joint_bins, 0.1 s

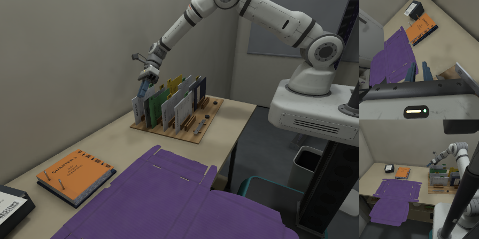R joints -14 57 75 61 59 -86, 680 328 208, -8 75 -66, 86 -28 -42, 17. Torso joints 596. Base. Camera 125 904 535, 46 -73 -51, -86 -51 -3

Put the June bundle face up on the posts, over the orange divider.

131 127 126 114 130 123 40 128 128 128 128
